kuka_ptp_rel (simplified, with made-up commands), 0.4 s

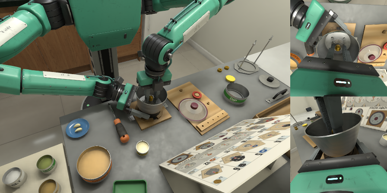R joints 91 38 -120 123 -26 -37 -68, 558 1 42, 62 74 -25, 76 -64 0, 102. L joints 113 16 -113 96 111 -72 64, 560 6 93, 0 0 -100, 14 99 0, 26. Torso joints 541. Base. Camera 906 -230 550, -58 35 -74, 46 89 6

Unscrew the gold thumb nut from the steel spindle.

R: GRIP(93.2)
L: PTP_REL {A1 -3.51, A2 1.23, A3 4.51, A4 -0.13, A5 -3.37, A6 -3.81, A7 -46.54}
